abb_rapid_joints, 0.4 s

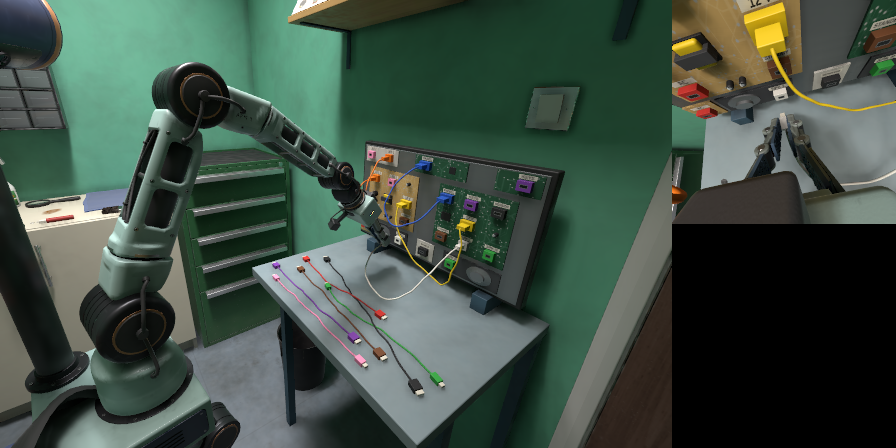R joints -5 19 -6 104 -8 16 14, 672 -12 110, 64 -6 -76, -11 -99 -1, 12. Torso joints 147. Base. Camera -14 -516 488, 65 67 -37, 72 -69 2
MoveAbsJ [-5.4,19.4,-5.7,104.5,-7.9,16.2,14.3], vmax, fine, tool0;
g_MoveTo 11.9;
Set_torso [146.7];
Set_base [0.0,0.0,0.0];

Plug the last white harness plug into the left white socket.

MoveAbsJ [-5.6,22.2,-6.5,101.2,-8.1,16.6,15.3], vmax, fine, tool0;
g_MoveTo 0.1;
